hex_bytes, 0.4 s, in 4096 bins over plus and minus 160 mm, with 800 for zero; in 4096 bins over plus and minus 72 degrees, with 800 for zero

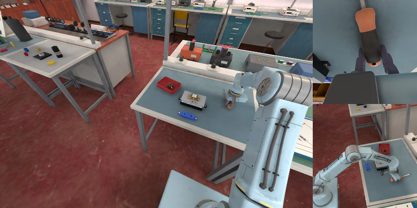R 457 581 518, 0 100 3, 98 1 -21, 30. Camera 599, 0 75 67, 100 0 0

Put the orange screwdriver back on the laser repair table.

8067F88087F680080469D
